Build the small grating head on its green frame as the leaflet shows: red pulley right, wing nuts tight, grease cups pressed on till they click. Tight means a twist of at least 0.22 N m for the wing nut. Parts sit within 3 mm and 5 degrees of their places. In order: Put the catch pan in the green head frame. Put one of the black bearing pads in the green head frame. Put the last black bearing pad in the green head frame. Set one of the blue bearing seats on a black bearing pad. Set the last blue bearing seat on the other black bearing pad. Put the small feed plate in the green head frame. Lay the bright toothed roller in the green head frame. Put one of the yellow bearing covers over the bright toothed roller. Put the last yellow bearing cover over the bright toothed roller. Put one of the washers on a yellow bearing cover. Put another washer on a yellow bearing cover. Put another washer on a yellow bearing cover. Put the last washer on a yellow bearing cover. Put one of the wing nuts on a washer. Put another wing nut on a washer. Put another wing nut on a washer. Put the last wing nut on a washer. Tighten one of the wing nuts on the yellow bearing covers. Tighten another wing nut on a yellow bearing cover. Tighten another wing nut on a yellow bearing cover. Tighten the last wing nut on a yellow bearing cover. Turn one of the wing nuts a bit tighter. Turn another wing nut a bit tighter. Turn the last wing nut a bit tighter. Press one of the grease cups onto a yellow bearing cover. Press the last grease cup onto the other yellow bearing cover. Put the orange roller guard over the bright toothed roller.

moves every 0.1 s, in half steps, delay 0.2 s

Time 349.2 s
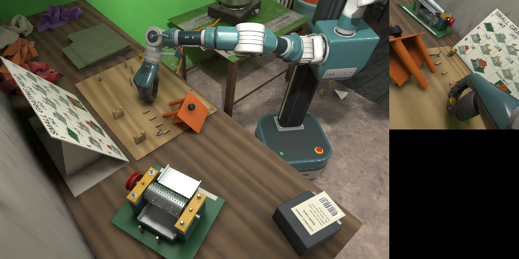C550 R456680441500600499452500412013t516531624i524556626m506560625r490542558l478541553e544624450

Rt500499500i500502500m500502500
Rt500498500i500503500m500503500
Rt500496500i500506500m500506500
Rt500494500i500510500m500507500r500498503l500499502
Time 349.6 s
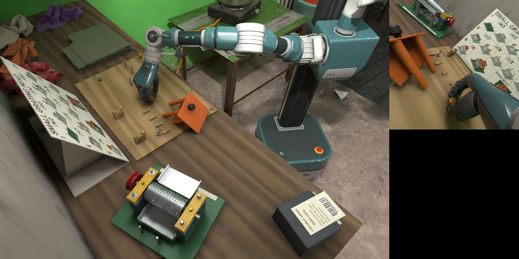C550 R456680441500600499452500412016t515529624i524558626m506561625r490542558l478541553e544624450

Rt500497500m500505500r500497504
Rr500499506l500499505
Rt500501500
R502492502r500501503l501499504
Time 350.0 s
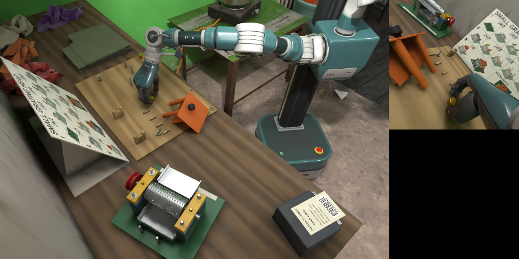C550 R456680441500600500452500412029t515524624i524567626m506568625r490539561l478540554e544624450

R502484502r500500502
R504470502
R504460502l500500501
R502468502
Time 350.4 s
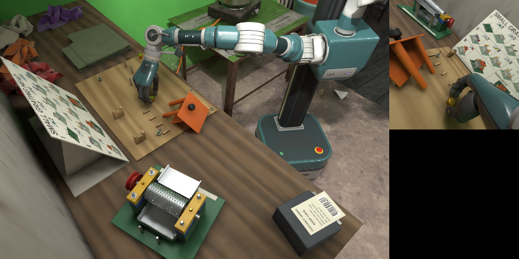C550 R456678441500600499452500412029t515525624i524568626m506568625r490540565l479539559e544624450

R502486502
hold
hold
hold
Rt500498501i500504501m500498499
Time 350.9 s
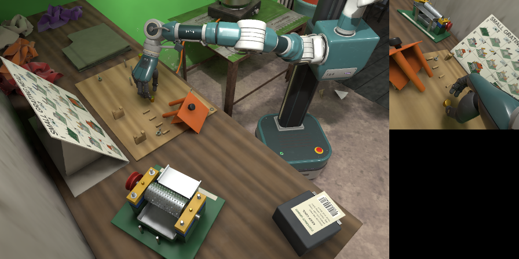C550 R456673441500600500452500412029t515525624i524568626m506568625r490540566l479539560e545622451

Rt499488502i498515502m499486489
Rt500475501i497528501m499479473
Rt500468498i494530498m499478457
Rt500474497i494523496m501490463
Ri494511496m501497477
Rm500500491
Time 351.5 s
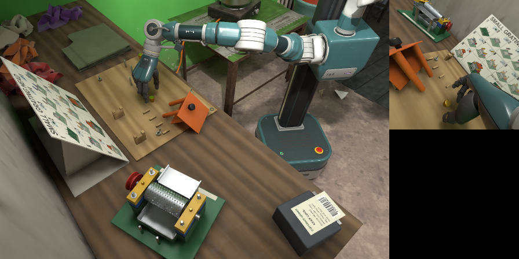C550 R456673441500600500452500412053t515503626i521595627m505547598r490540566l479539560e545622451

hold
hold
hold
R508464506t500508501i500496500
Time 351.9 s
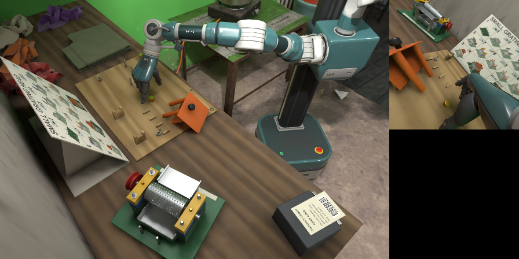C550 R456673441500600500452500412069t515488623i515602625m506544575r490540566l479539560e545622451

R514430510t500514501i500491500
R526414517t500515499i500490500
R539416527t500512495
R551420537t500511488i500493491
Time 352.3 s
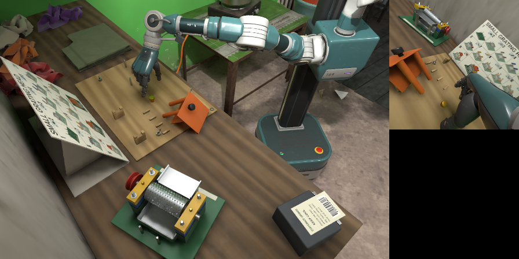C550 R458664443500600499453499412056t515498624i515594627m506543575r490540566l479539560e546619452

R559422545500498500500t501511484i500489483
R567428552500486500500t501509487i501489483
R576434560500472500500t501511492i501491489
R584446570502464498500t501510497i502490497
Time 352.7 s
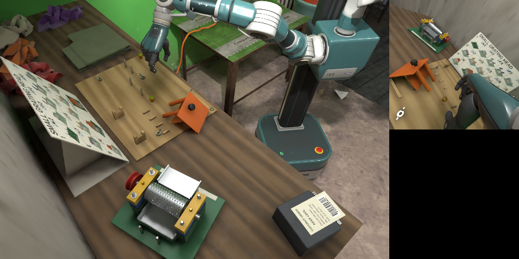C550 R468647451499600499454499411034t516514611i515580614m506543575r490540566l479539560e554609453

R590454576502460498500t500503499i500498499m500500499
R594468580500456500500t500501499i500497499m500500498r500500499l500500499
R596482586500454500500t500499500i500497500m501500500r500500501l501500500
R596500590500454498500t501501500l501500500
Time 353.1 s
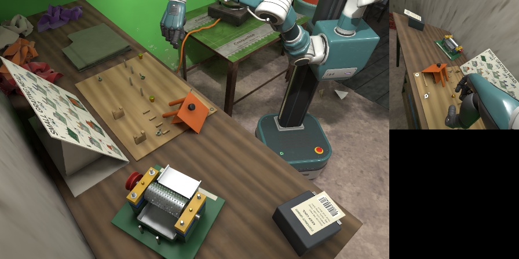C550 R486636465499600500479499402021t516522606i517572607m506544574r490540566l479539560e561600459

R594518592502454498500t501503501i501496501m500500501r500500501l500500501
R590538592502454498500t500501500i500499500e515480536
R586556592502454498500t500503500i500497499m500500499r500500499l500500499e511482540
R578574588500454498500t500501500i500499500m500500499l500500499
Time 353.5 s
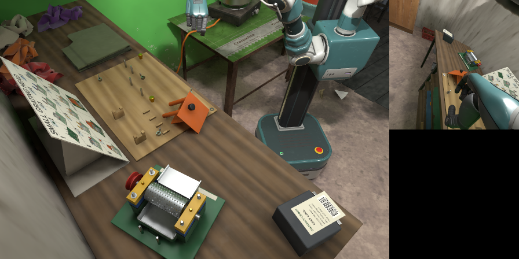C550 R506637485499600500512500401018t517523606i517568608m506543574r490540566l479539560e568593466

R568588580500452498500t500499500i500499500
R558602573502452498500t500502499i500497499m500500499r500500499l500500499
R550610567502452500500t500501500i500501500m500500501r500500501l500500501e463514525
R540616559502452500500t500502500e438536498
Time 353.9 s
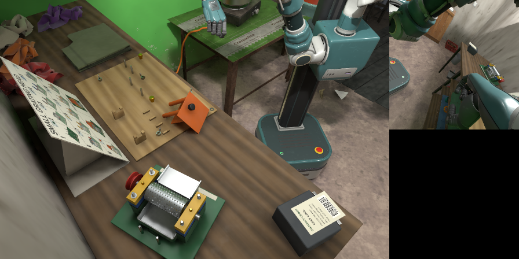C550 R522654503499600499544499410016t517524606i517567608m506543573r490540565l479539559e570589474

R533620551502454500500e415560470
R527624543502454500500e405582454
R523624539502456500500e405598452
R519622536502458500500e411610454
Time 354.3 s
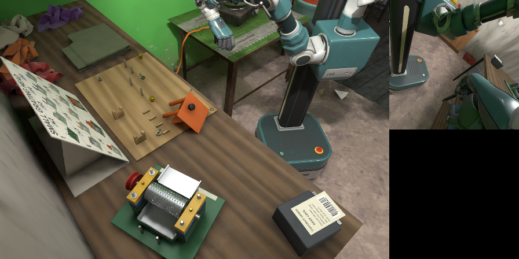C550 R530679515499600499572499430015t517526606i517568607m506543574r490540566l479539560e559596475

R515620532502458500500e425610462
R513616526502458500500e446584485
R511614522502460500500
R506610516500462500500
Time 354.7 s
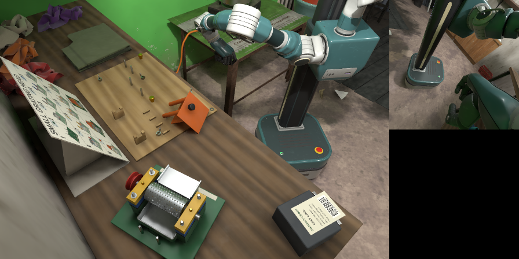C550 R533705522500600499590499456015t517526606i517568608m506543574r490540566l479539560e540617466

R504606512500464500500
R502598508502466502500e474548511
R502594506502468502500e476554503
R502588504500470502500
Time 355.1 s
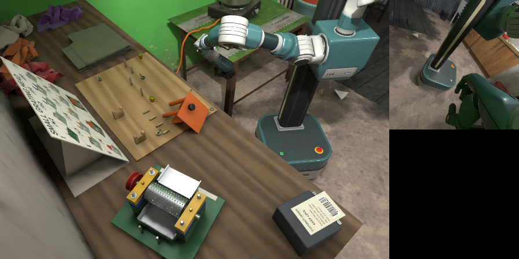C550 R534729525501600499599499483015t517526606i517568608m506543574r490540566l479539560e533628469

R502578504500474500500
R502546500500484500500
hold
hold
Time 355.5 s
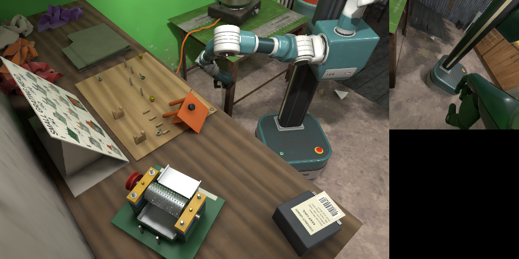C550 R534747526501600499600499503015t517526606i517568608m506543574r490540566l479539560e528638471

R502498500
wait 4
R500500498
hold
hold
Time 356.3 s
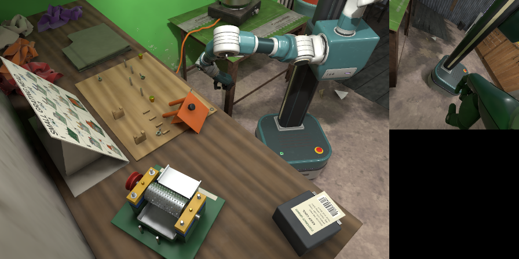C550 R534748526500600500600500504015t517526606i517568608m506543574r490540566l479539560e528639471

hold
R502500502
R502506502e498512500
R502516500e498520500
R502526498e500528500
R502534500e500536500
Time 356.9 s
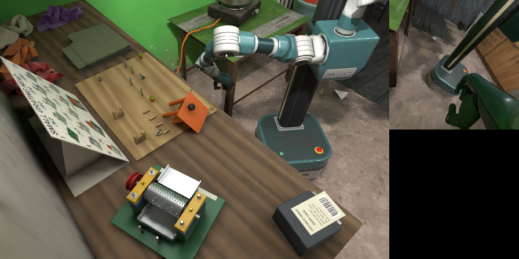C550 R534748526500600500600500504015t517526606i517568608m506543574r490540566l479539560e528640471

R502540500e500544500
R500546500e498548502
R500554500e496552506
R502552500e496552504
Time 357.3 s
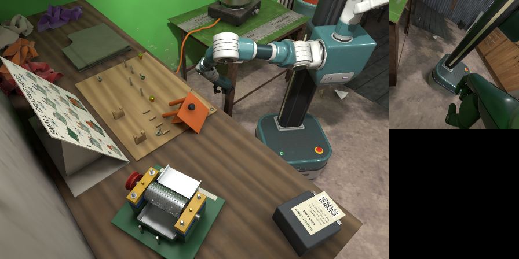C550 R534756526500600500600500504015t517526606i517568608m506543574r490540566l479539560e528647471

R502544500e498548500
R502540500e500544500
R502540500e500544500
R502542500e500546500
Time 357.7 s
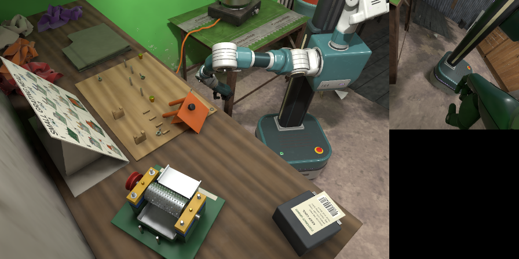C550 R534767526500600500600500504015t517526606i517568608m506543574r490540566l479539560e527657471

R500542500e498546500
R500538500e498540502
R500536500e500538502
R502540500e500542502
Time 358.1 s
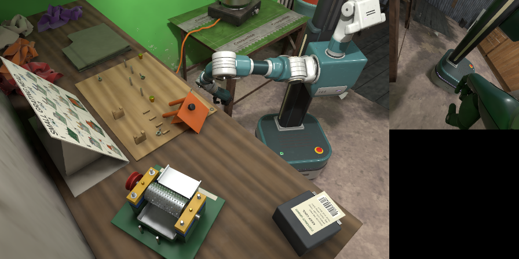C550 R534776526500600500600500504015t517526606i517568608m506543574r490540566l479539560e528667471

R502544500e500548500
R502544500e498548500
R500538500e500542500
R500540500e498544502
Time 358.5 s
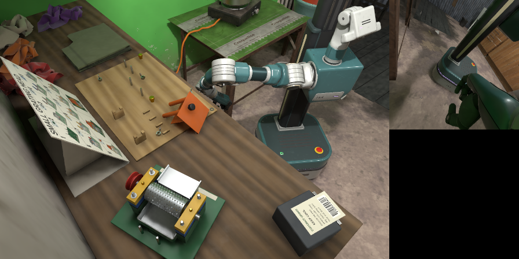C550 R534785526500600500600500504015t517526606i517568608m506543574r490540566l479539560e528675471

R502538500e500542500
R502542502e498544502
R500540500e500542502
R500542500e500544500
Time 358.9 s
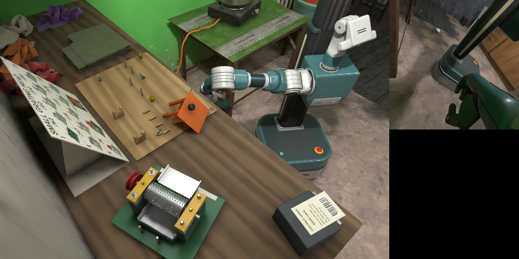C550 R534794526500600500600500504015t517526606i517568608m506543574r490540566l479539560e528684471

R502542500e500546500
R502542500e500546500
R500544500e498548500
R500542500e498544500
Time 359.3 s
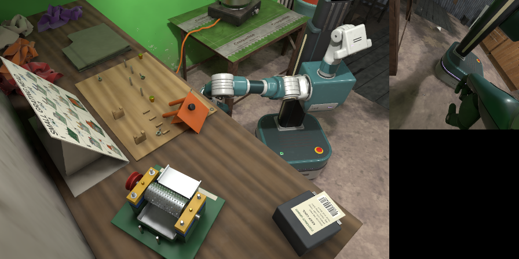C550 R534803526500600500600500504015t517526606i517568608m506543574r490540566l479539560e528694472

R502538500e500540500
R502534500e502540498
R500532500e502540496
R500524500e502532498
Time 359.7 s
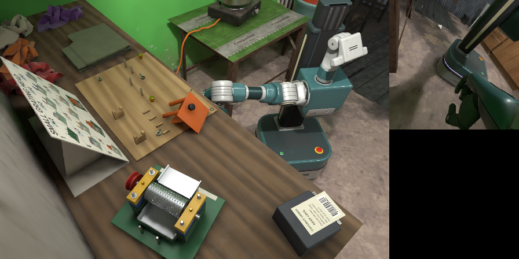C550 R534812526500600500600500504015t517526606i517568608m506543574r490540566l479539560e528703471

R500516500e500520500
hold
hold
R502502500
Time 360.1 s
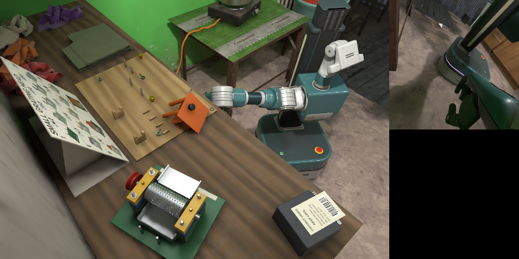C550 R534817526500600500600500504015t517526606i517568608m506543574r490540566l479539560e528709471

hold
hold
R516526510
R532554519
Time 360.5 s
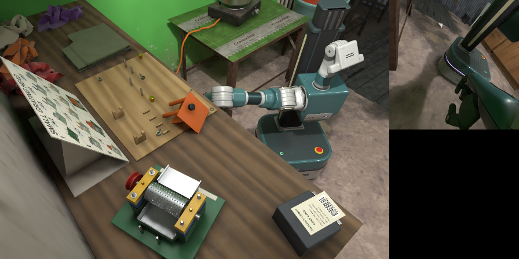C550 R534818526500600500600500504015t517526606i517568608m506543574r490540566l479539560e528709471

R543574527
R545580529
R545588529
R543594527
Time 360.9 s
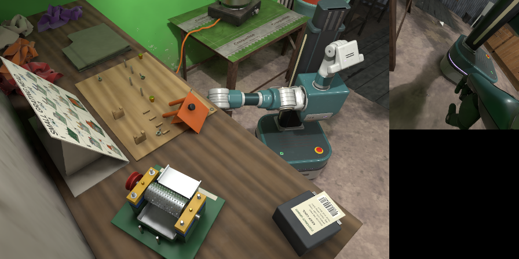C550 R541830530500600499600500504015t517526606i517568608m506543574r490540566l479539560e525716475

R541598523
R537600521502498502500
R528600517
R520596513
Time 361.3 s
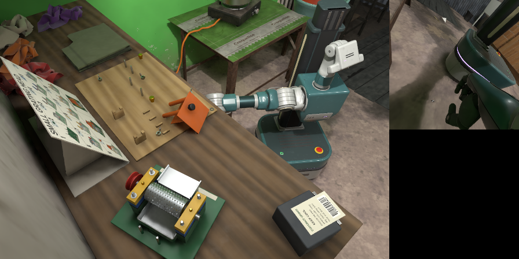C550 R550851536500600499600500504015t517526606i517568608m506543574r490540566l479539560e522733485

R514586510
R508574506
R504544502
hold
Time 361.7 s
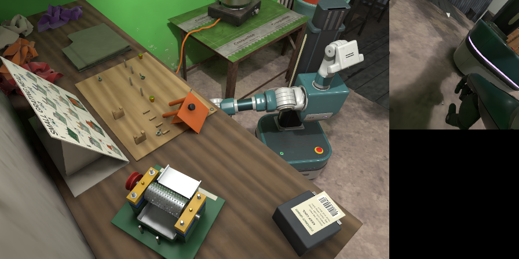C550 R554871538500600500600500505015t517526606i517568608m506543574r490540566l479539560e523750493

hold
hold
hold
hold
R498498500
